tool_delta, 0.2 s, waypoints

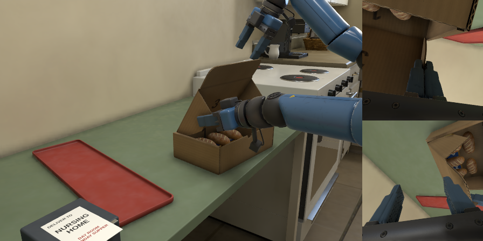R 210 86 1021, -45 88 18, 43 38 -82, 70. L 58 255 818, -71 30 64, -66 4 -75, 6. Base. Camera 1172, -1 30 95, 100 2 0

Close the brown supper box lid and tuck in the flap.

R460513510497500482500 L500500501500500500494
